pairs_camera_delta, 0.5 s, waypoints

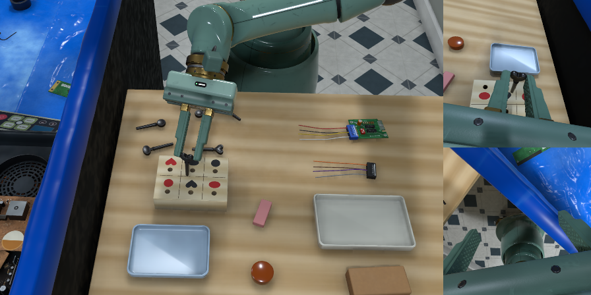R -191 -340 910, -2 61 79, -82 -46 34, 110. L -53 6 756, -21 98 -7, -98 -20 9, 21. Camera 721, 2 -61 -79

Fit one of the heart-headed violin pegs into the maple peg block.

R: position x=+0 y=+0 z=+0 | L: position x=+5 y=+15 z=-3 rotation rx=-3.1 ry=+2.5 rz=+1.2 grip=-20
